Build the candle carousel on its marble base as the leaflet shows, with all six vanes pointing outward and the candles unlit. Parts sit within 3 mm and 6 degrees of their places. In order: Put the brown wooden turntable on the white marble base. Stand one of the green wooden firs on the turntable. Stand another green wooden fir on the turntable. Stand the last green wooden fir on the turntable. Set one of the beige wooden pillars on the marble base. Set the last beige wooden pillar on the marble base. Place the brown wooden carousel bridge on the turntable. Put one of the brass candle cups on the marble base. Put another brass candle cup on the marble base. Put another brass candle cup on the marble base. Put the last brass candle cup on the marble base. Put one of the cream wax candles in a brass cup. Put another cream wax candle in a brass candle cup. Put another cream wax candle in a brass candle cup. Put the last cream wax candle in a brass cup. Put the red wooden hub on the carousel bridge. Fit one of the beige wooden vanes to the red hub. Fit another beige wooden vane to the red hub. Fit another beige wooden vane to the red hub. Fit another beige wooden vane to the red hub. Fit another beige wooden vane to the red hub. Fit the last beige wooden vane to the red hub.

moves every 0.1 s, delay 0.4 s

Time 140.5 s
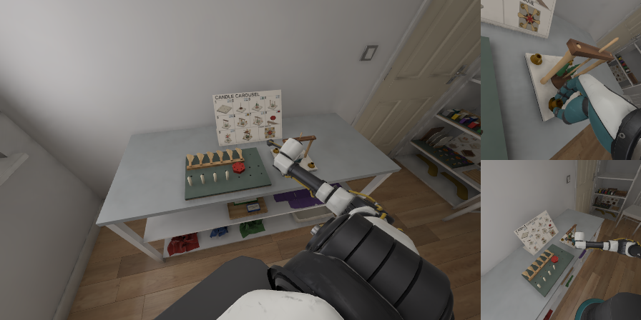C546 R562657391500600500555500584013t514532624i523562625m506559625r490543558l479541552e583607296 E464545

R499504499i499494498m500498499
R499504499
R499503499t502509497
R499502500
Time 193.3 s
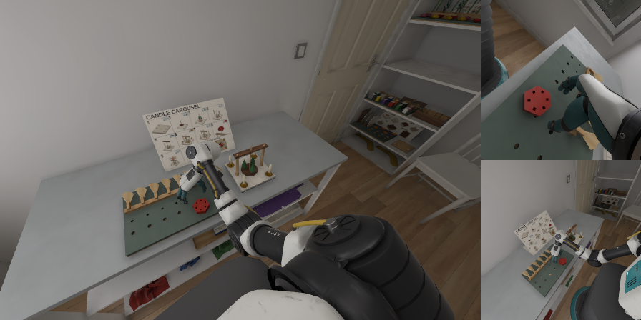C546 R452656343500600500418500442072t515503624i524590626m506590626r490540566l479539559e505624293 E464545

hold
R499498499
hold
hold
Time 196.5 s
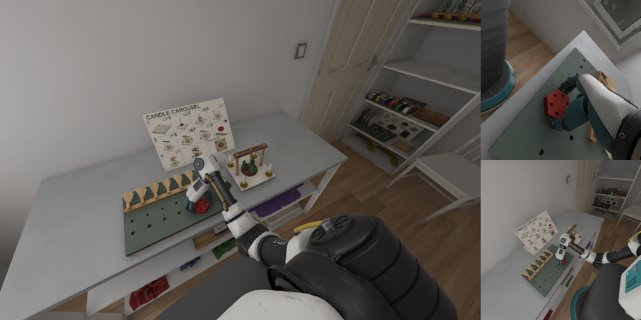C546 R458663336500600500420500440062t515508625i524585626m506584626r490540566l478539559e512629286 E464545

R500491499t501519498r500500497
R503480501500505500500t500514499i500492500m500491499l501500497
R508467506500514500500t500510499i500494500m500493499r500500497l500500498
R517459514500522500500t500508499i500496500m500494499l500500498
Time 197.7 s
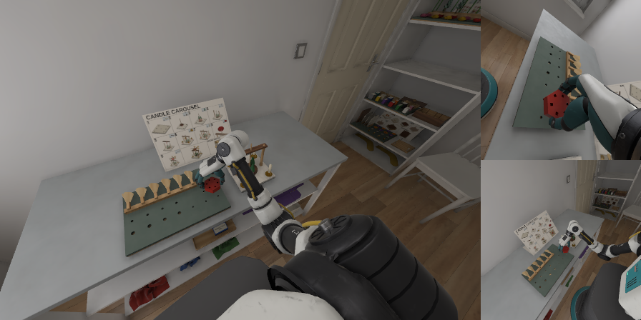C546 R473636349500600500401500487059t515509625i524583626m506583626r490541558l479540553e534627298 E464545

R536466537500519500500r500501498
R538476542500519500500t500511499l500501499
R538490545500519500500t500510499
R533502542500515500500t500509500
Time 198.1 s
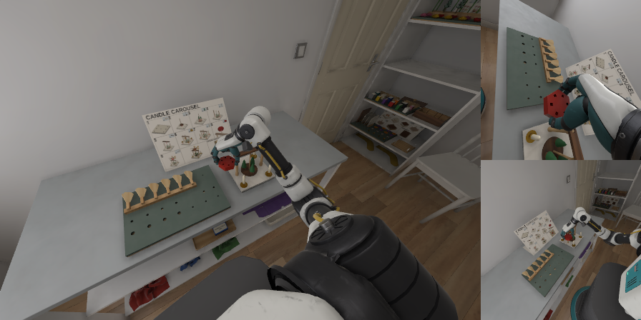C546 R488618363500600500402500518058t515510625i524583626m506583625r490542558l478541553e557612311 E464545

R525509534501509500500t500508500i499497500m500495499
R515511522t500507500r500500501
R505509508501501499500l501499501
R500505500t500509499i500497500
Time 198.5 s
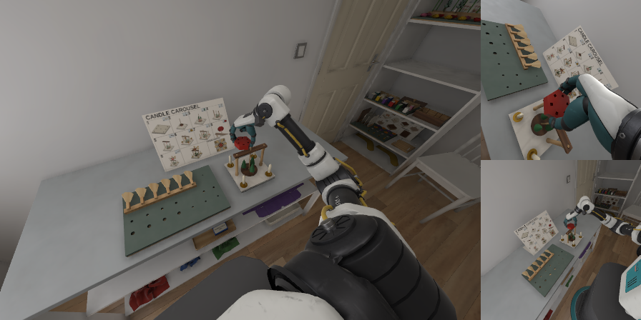C546 R504608381500600500411500545058t515510624i524583626m506583625r490543556l478542551e571597317 E464545

R499502498t500510499m500495499
R500500498r500500499
Rt500509500l500500499
Rt500508500
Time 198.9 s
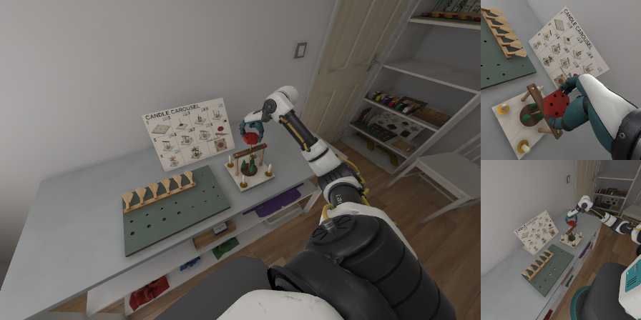C546 R512613391500600500415500553058t515509625i523583626m506582625r490543557l478542551e571596317 E464545

hold
Rr500500501l501500501
hold
hold
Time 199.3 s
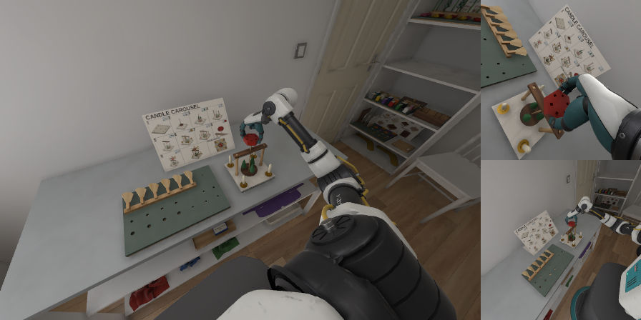C546 R512614391500600500415500553058t515510624i524583626m506583625r490543557l478541552e571597317 E464545

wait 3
R499502499
R499506499
R500506499
R500505499
R500505498
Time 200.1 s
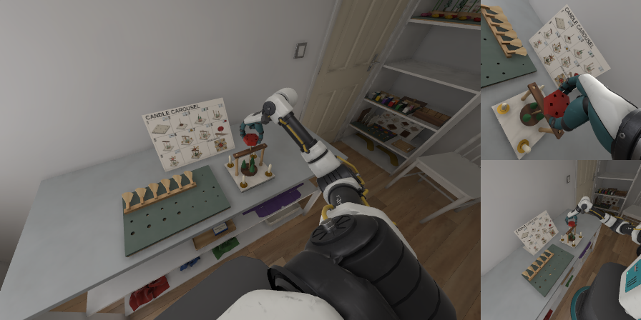C546 R512614391500600500415500553058t515510625i524583626m506583625r490543558l479541552e571597317 E464545

R500504498
R499501499
hold
hold
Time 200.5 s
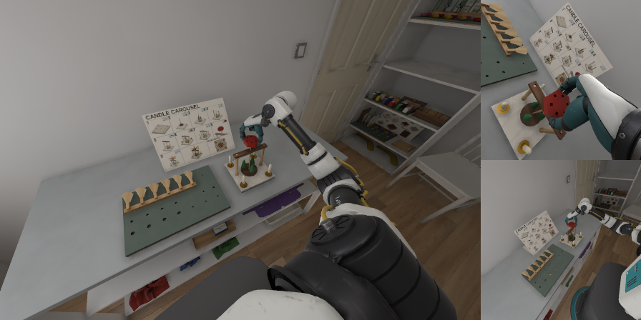C546 R512617391500600500415500552058t515510625i524583626m506583625r490543558l479541552e571598316 E464545

hold
Rt500510499r500500499l500500499
hold
Rt500509499m500494499
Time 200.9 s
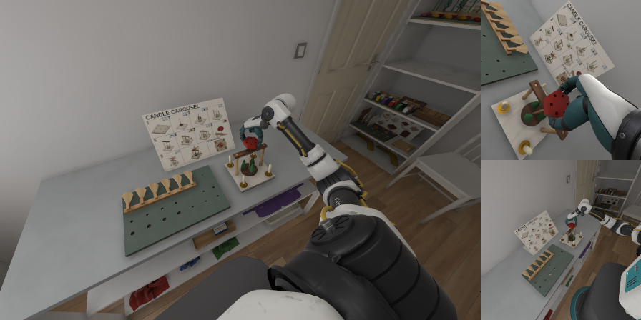C546 R512619391500600500415500552058t515510625i524583626m506583625r490543558l479541552e570599316 E464545

hold
Rt500508500m500495499
Rt500507500l500500501
Ri500498500r500500501
hold
R499501499t500508500
R499505499t500509500i500497500
R499505498
R500503498
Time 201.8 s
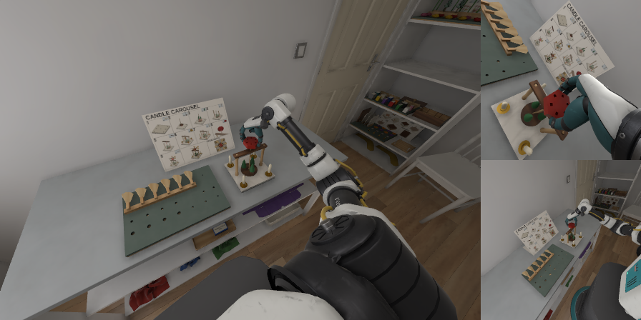C546 R512619391500600500415500552058t515509624i524583626m506582625r490542557l478541552e570599316 E464545

Rr500500499
Rt500510499m500494499l501500499
hold
hold
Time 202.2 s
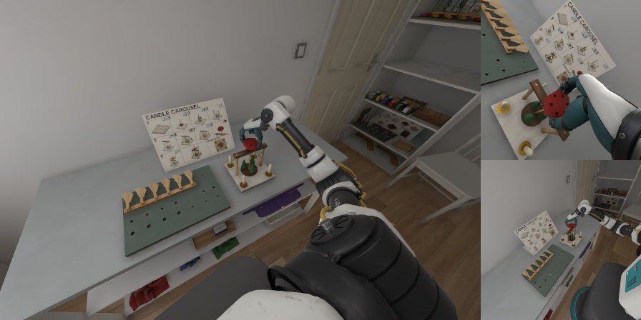C546 R512620391500600500415500553058t515510624i524583626m506583625r490542558l478541552e570600315 E464545

R499497499t500505500i500498500m500497500
R499496499t500500501i500499500m500499500l500500501
Rt500498500i500502500m500502500
R500496499t500496500i500505500m500504500
R500488499t500494500i500507500m500508500r500499502l500499502
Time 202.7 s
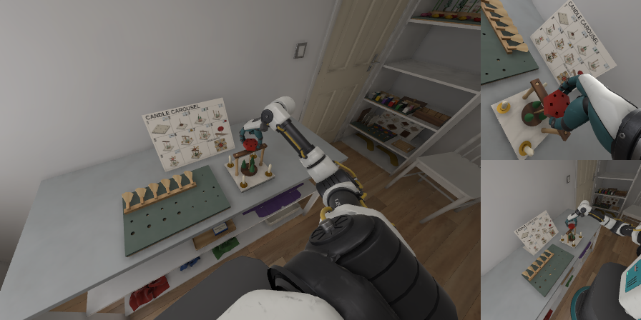C546 R512621391500600500415500553058t515510624i524583626m506583625r490542557l479541551e570600315 E464545

R498480498t500495500m500506500r500499504l500500503
R488476495500499500500t500498500l500500503
R476478491500497500500r500497504l500500503
R461479487500493501500r500498504
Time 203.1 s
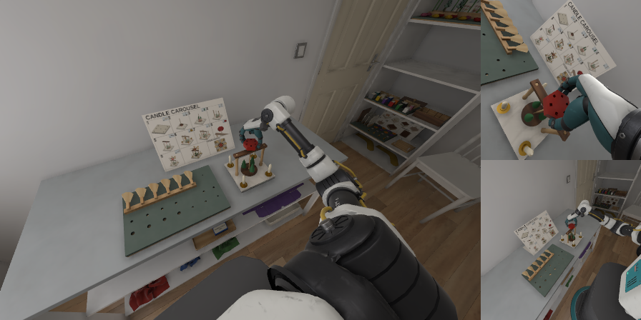C546 R512620391500600500415500553063t515507625i524585626m506585625r490542557l478541552e570599315 E464545

R451482483500488501500l500500502
R445491480500485500500
R445504479501483500500r500501502l501499503
R449517479501483501500
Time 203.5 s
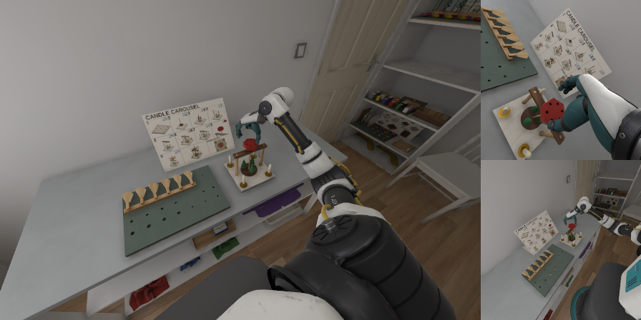C546 R508613390500600500414500551072t515503625i524590626m506590625r490541561l478541555e565600318 E464545

R452526479500483501500l500499501
R454530480500483501500l500499500
R454531480500483501500
R453531480500482501500
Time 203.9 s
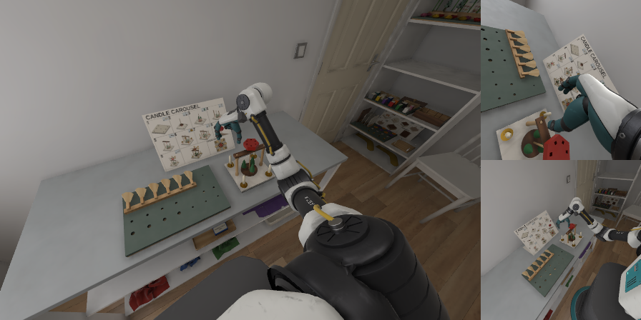C546 R485609382499600501405499532072t515503625i524590626m506590625r490539565l478540558e540607320 E464545

R452529481501481501500
R452528482501481501500
R452529482500480501500
R454533482500478501500
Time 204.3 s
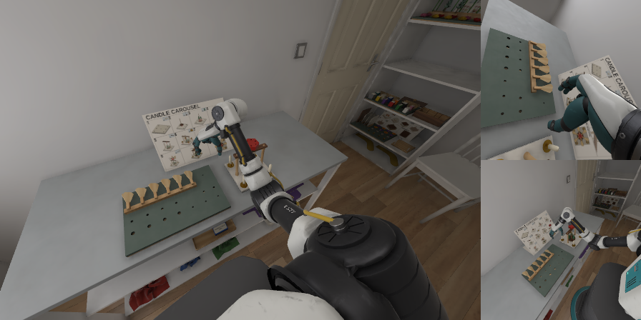C546 R464622374498600500400498506072t515503625i524590626m506590625r490540566l478539559e520614313 E464545

R459535485500479501500
R471536488500484501500
R482533492501490501500
R493523495501495501500
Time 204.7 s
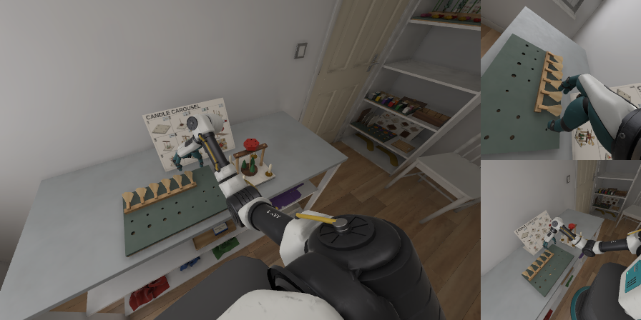C546 R444636366497600499403496477072t515503625i524590626m506590625r490540566l478539559e502612308 E464545

R498510498
R501503499
R500501499
hold
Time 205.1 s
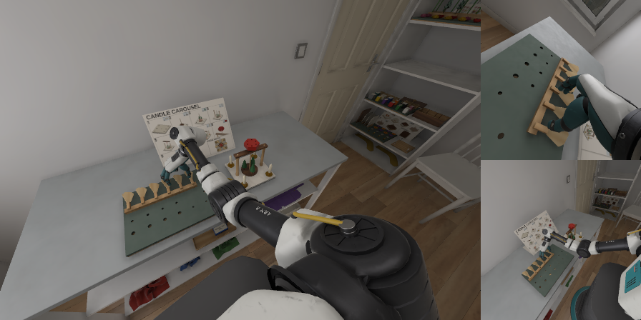C546 R430652361496600498411495454072t515503625i524590626m506590625r490540566l478539559e492605308 E464545

hold
hold
R500499499t500511500i500490500m500488500
R501501498
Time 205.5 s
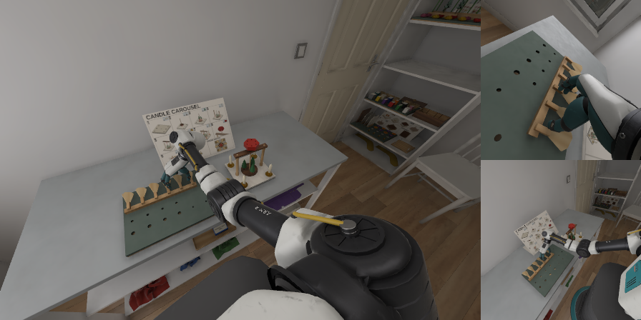C546 R430655361496600498412495453072t515503625i524590626m506590625r490540566l478539559e491604308 E464545

R500504498500501500500t500510500i500490500m500488500
R499506498t500510500i500489500m500488500
R499505498t500509500i500487500m500488500
R499504499t500509500i500488500m500495500
R500502499t500509500m500495500
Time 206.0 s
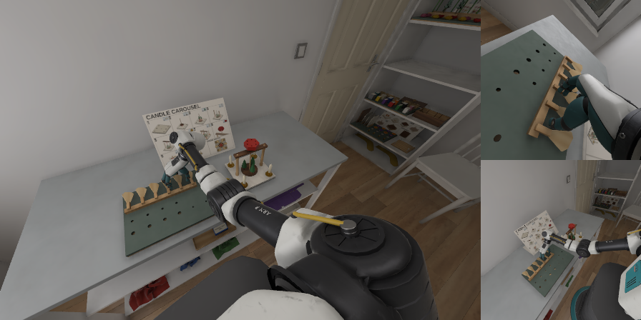C546 R430656361496600498412495453061t515508625i524585626m506584625r490540566l478539559e491604308 E464545

R500501499t501508498i499495498m500495498
Rt500503500i500499500m500497500
R500499498t500507498i499496499m500497499
Rt501514496i499493498m500494498r500500497l501501498
